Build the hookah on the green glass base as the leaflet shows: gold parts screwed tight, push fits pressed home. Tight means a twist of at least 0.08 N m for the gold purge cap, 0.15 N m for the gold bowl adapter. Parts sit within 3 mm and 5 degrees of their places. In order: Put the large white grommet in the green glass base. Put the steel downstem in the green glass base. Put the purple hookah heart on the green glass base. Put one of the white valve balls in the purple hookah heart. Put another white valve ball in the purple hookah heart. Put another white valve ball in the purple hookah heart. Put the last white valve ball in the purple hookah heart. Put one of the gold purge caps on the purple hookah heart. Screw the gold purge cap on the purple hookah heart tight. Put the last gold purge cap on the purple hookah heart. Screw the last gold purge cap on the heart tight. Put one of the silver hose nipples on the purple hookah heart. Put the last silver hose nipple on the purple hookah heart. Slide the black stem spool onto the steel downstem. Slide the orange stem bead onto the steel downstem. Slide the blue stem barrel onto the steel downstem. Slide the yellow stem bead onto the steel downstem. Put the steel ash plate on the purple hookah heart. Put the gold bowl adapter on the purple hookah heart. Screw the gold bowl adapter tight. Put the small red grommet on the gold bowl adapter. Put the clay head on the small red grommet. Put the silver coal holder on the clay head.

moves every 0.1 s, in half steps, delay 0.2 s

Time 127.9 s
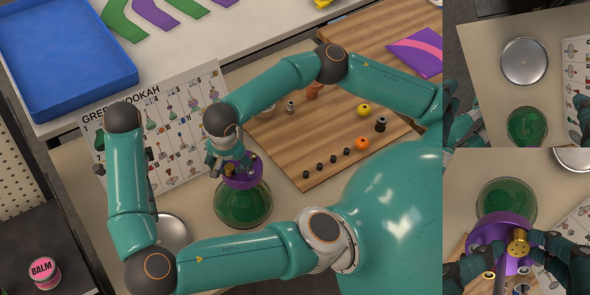C549 R492755451498597522400498501027t500478645i512521647m488521647e551700485 L443740424500600499468501595126t500575645i512426647m488426647e461700354

R500500500
hold
hold
Rt500503500i500496500m500494499
R501500502499500498500t500504500i500495500
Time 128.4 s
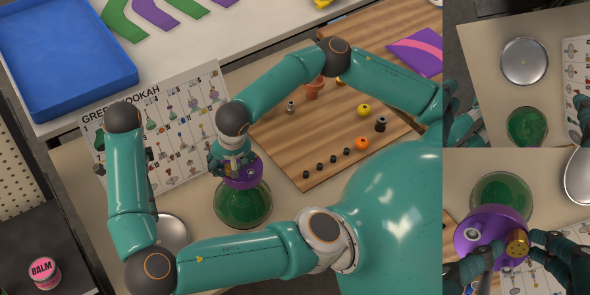C549 R492755451494597522402498483027t500478645i512522647m488521647e552700487 L443740424500600499468501595126t500575645i512426647m488426647e461700354

Ri500495500m500494500
R501500502500504500500t500499501i500495500m500499500
R501500502502530499500i500495500m500500499
R498502501502562499500t500503499i500498499m500496498
R497502499500592500500t500506498i500496498m500493498
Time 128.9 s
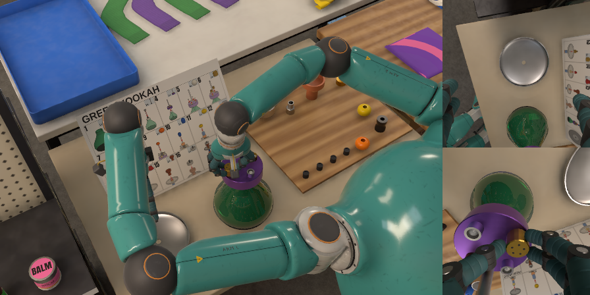C549 R492755451497597522400499491022t500479646i512517647m488519647e551700486 L443740424500600499468501595126t500575645i512426647m488426647e461700354

R497500502500610500500t500509496i500494497m500491497
R497500502500616500500t500508497
R497500502500618500500i500494498m500492498
R497500504500618500500
R497500504500614500500
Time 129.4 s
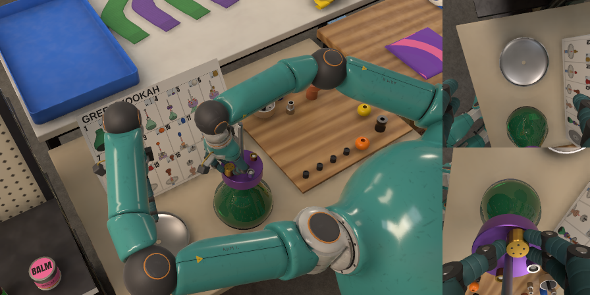C549 R491755451515597516429500570019t500481645i512516646m488518646e548703477 L443740424500600499468501595126t500575645i512426647m488426647e461700354

R499500503502596499500
R499500503500574500500
R501500502500542500500
R502500499500516500500t500506498i500496499m500493498
Rt500505498m500494498
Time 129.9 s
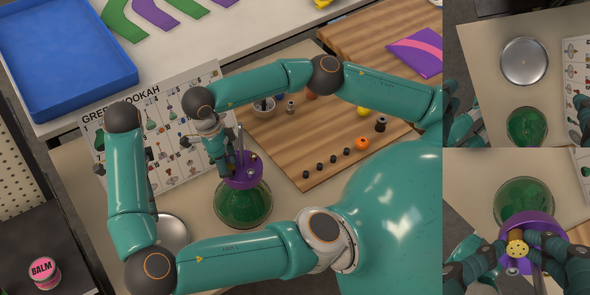C549 R491755452523597498508500600019t500481645i512516646m488517647e547704478 L443740424500600499468501595126t500575645i512426647m488426647e461700354

Rt500506498
Rt500505498m500495498
R502498499t500502500i500499500m500498500
R502498499500494500500t500499500i500501500m500501500
R501498497500466500500t500498500i500502500m500502500
R503500496500436500500t500497500i500503500m500503500
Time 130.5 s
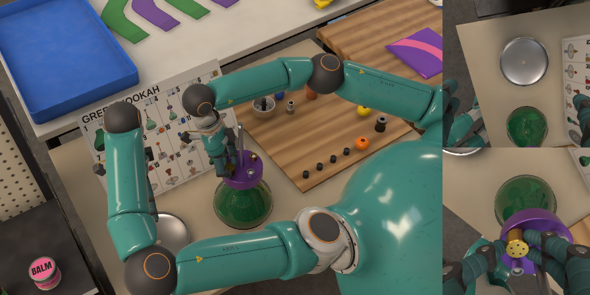C549 R491755452523597498511500599020t500480645i512516646m488518647e547704479 L443740424500600499468501595126t500575645i512426647m488426647e461700354

R502502495500410500500e499490487
R503502496500392500500t500500499
R504500495500384500500t500501500
R503498498500384500500t500501500
R504498500500384500500i500501500m500501500
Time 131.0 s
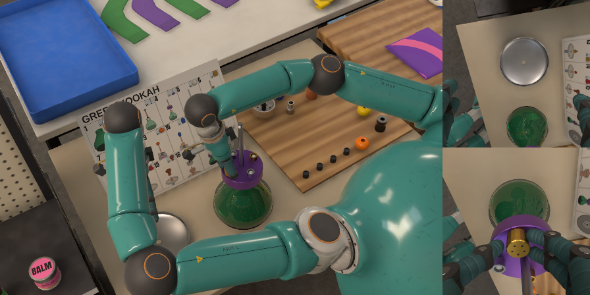C549 R491756451518597514441500581026t500478645i512520646m488521647e548702477 L443740424500600499468501595126t500575645i512426647m488426647e461700354

R504500500500388500500
R504502500499404498500t500499500i500502500
R503500501499424498500
R500498500500458500500
R500500500
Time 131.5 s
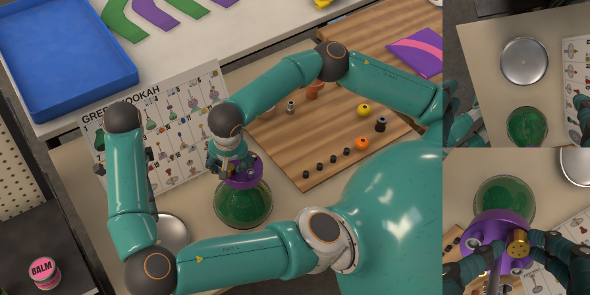C549 R492755451496597522401499488027t500478645i512521647m488522647e551700486 L443740424500600499468501595126t500575645i512426647m488426647e461700354

hold
hold
R501500502t500504500i500495500m500494499
hold
R501500502t500504500i500495500m500494499
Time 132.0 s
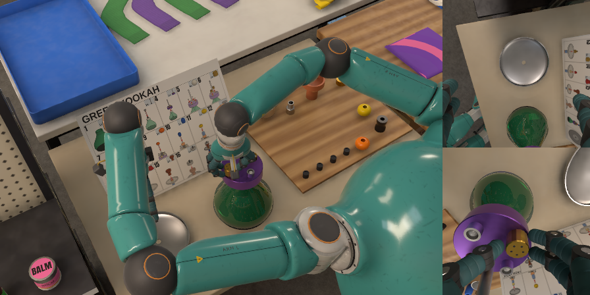C549 R492755451495597522402499482024t500479645i512520647m488520647e552700487 L443740424500600499468501595126t500575645i512426647m488426647e461700354

R501500502500504500500t500501500i500495500m500499500
R499500503500530500500i500499500m500498500
R498502501500562500500t500504499i500497499m500496499
R497502499500592500500t500507498i500495498m500493498
R496500500500610500500t500508497i500494497m500492497
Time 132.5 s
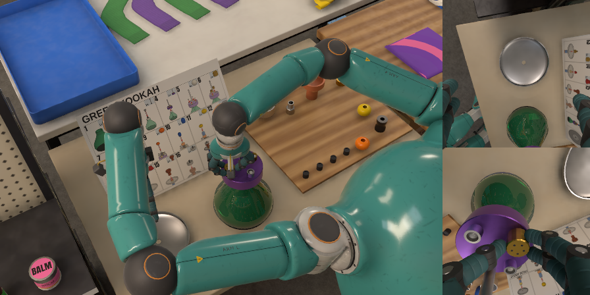C549 R492755451502598522401499514020t500481645i512517647m488518647e551701485 L443740424500600499468501595126t500575645i512426647m488426647e461700354

R497500502500614500500t500508497i500493497m500492497
R497500502500614500500i500493498
R497500504500616500500
R497500504501614502500m500493498e495502496
R497500504503596501500
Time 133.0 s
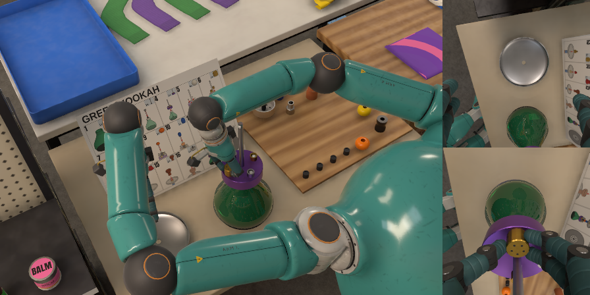C549 R491756451521597508466500594018t500482645i512516646m488517646e547704477 L443740424500600499468501595126t500575645i512426647m488426647e461700354

R497500504500576500500
R499500503500542500500t500507498i500495499
R500500500500514500500t500506498i500496499m500495499
R500500500
hold
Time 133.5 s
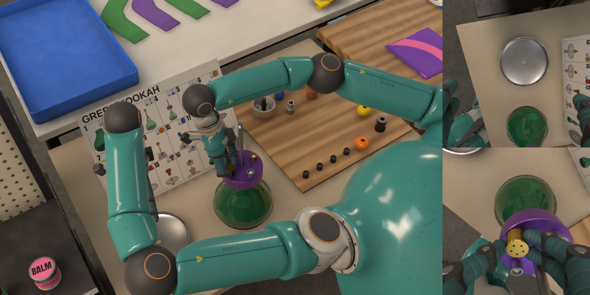C549 R491756452523597498511499599019t500481645i512516647m488517647e548704478 L443740424500600499468501595126t500575645i512426647m488426647e461700354

Rt500505499i500497499m500496499
Rt500502500i500499500m500499500
R500498500500494500500t500499500i500501500m500501500
R502500499500468500500t500498500i500502500m500502500
R501502497500438500500t500497500i500504500m500504500
R502502495500410500500
R504500495500392500500
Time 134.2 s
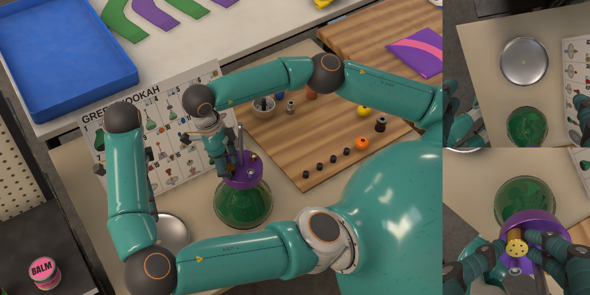C549 R491756452523597503488500599024t500479646i512519647m488519647e547704477 L443740424500600499468501595126t500575645i512426647m488426647e461700354

R505498497500386500500i500502500
R503498498500384500500
R503500498500384500500
R504500500500386500500
R504500500500404500500
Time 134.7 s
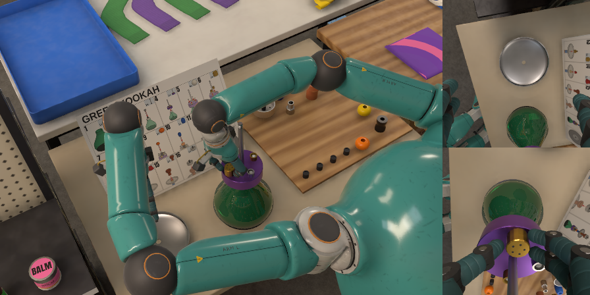C549 R491755451507597521407499538028t500477646i512522647m488522647e549701481 L443740424500600499468501595126t500575645i512426647m488426647e461700354

R503500501499426498500
R500500500499458498500
R500500500500486500500
hold
hold
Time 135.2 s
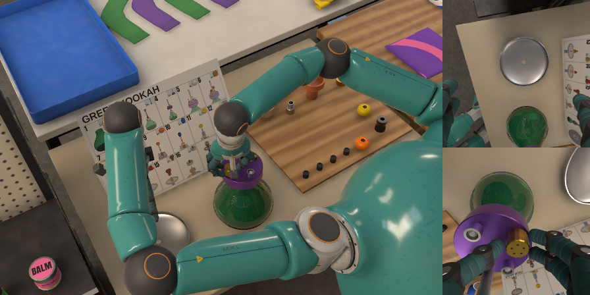C549 R492755451494597522402498482028t500477646i512522647m488522647e552701487 L443740424500600499468501595126t500575645i512426647m488426647e461700354

Rt500505500i500495500m500494500
R501500502t500506500i500494500
Rt500506500m500493500
R501502502t500500499i500494500m500498499
R501502502t500505498i500496499m500494498
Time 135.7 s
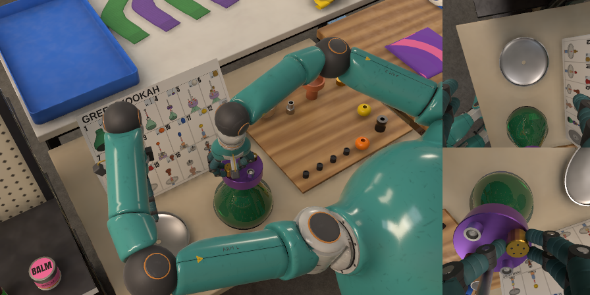C549 R492755451494598521402498482021t500481646i512517647m488519648e552701488 L443740424500600499468501595126t500575645i512426647m488426647e461700354

R501502502500504500500t500512496i500492497m500490496
R501502502500524500500t500518493i500488495m500485495
R498500501500548500500t500518492i500487494m500484494e492494477
R498500501500572500500t500517493
R497500502500590500500
R497500502500598500500t500515494i500489496m500486495
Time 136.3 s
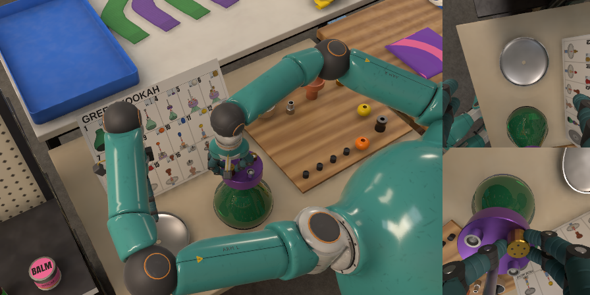C549 R492756451502598522401498515017t500483645i512516646m488518647e550700484 L443740424500600499468501595126t500575645i512426647m488426647e461700354

R497500502502596499500t500517493i500488495m500485494
R497500504502596499500
R497500504500594500500
R499500503500580500500i500488496
R499500503500560500500
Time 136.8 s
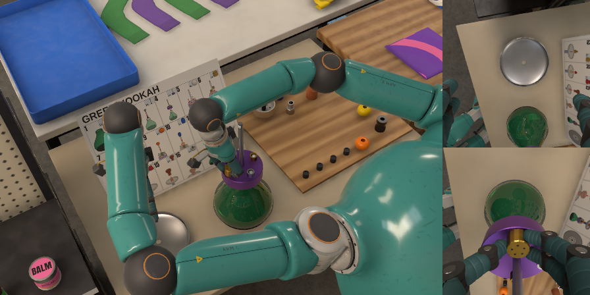C549 R491756451520597510456500590017t500483645i512516646m488517647e547703477 L443740424500600499468501595126t500575645i512426647m488426647e461700354

R501500502500534500500
hold
hold
R504500500500502500500t500513495i500492498m500487496
R504502500t500504498i500497499m500496499
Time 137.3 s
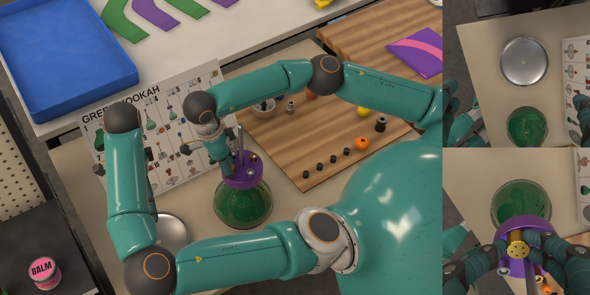C549 R491756451522597506475500597017t500483645i512515646m488518647e547704477 L443740424500600499468501595126t500575645i512426647m488426647e461700354

Rt500499500i500501500m500501500
Rt500498500i500502500m500502500
Rt500497500i500504500m500503500
Rt500497500i500504500m500503500
hold
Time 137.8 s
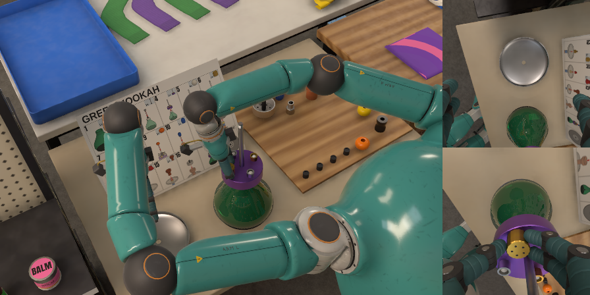C549 R491756451522597506476499597023t500480646i512518646m488521647e547704477 L443740424500600499468501595126t500575645i512426647m488426647e461700354

R500494500t500496500i500504500m500503500
R495474498i500505501
R487450498i500503501
R484434504501504502500
R483432519500508504500m500500499
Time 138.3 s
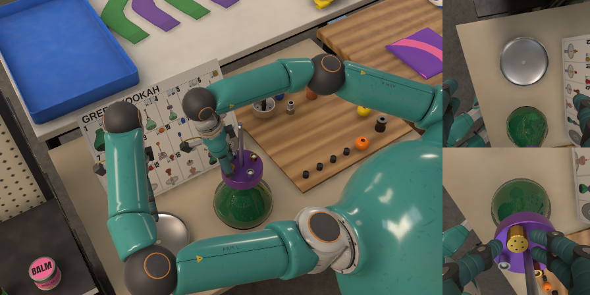C549 R489749452522597506476500597032t500475646i512524647m488525647e547701474 L443740424500600499468501595126t500575645i512426647m488426647e461700354

R487448551498514508500
R495470578497518511500
R504488598498520513500
R514502604498518513500
R523514604500516512500
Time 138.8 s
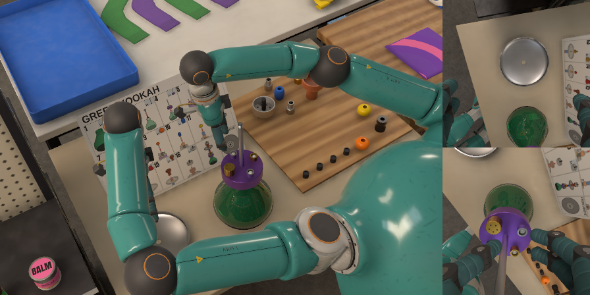C549 R488739470513599502491500600033t500475646i512524647m488524646e551696481 L443740424500600499468501595126t500575645i512426647m488426647e461700354

R530520603500516512500
R532524599499514510500
R535528600499510507500e558508580
R537532596501508506500
R539532595500508504500
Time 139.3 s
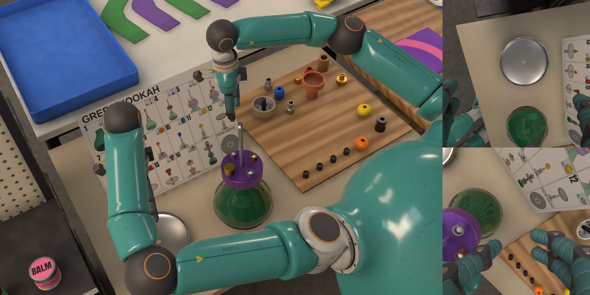C549 R495745494505600500503500600033t500475646i512524647m488524646e565697507 L443740424500600499468501595126t500575645i512426647m488426647e461700354

R543534593500508504500
R543534590500506504500
R543536590499504503500
R545538589500504500500
R546540587
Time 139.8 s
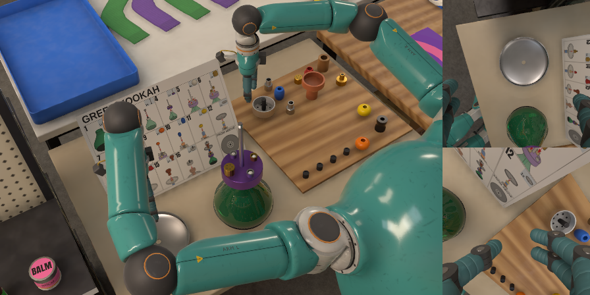C549 R508755522500600500509500600033t500475646i512524647m488524646e581703523 L443740424500600499468501595126t500575645i512426647m488426647e461700354

R549540587499502498500
R548542586499502498500
R549544585501502497500
R551544584502500495500
R551544584500498491500
